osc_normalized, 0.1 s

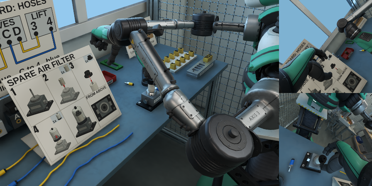R 471 53 118, 2 0 -100, -91 42 -2, 35, tips 15 22 124, 24 71 125, 7 72 125, -10 40 66, -21 39 60. L 559 234 291, 41 -13 -90, -70 59 -40, 50, tips 15 -14 125, 23 -79 126, 6 -79 125, -10 -40 66, -21 -39 59. Base. Camera 159 839 627, 35 -75 -56, -91 -42 -1

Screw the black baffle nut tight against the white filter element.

[0.002, 0.001, 0.003, 0.003, -0.001, -0.026, 0.66, 0.000, 0.019, 0.000, 0.000, 0.000, 0.000, 0.000, -0.008, 0.000, 0.000, 0.000, 0.000, 0.000, 0.000, 0.000, 0.000, 0.000, 0.000, 0.000, 0.000, 0.000, -0.04, 0.000, 0.000, 0.000, 0.000, 0.000, 0.000, 0.000, 0.000, 0.000, 0.000, 0.000, 0.000, 0.000, 0.000, 0.000, 0.000, 0.000, 0.000]
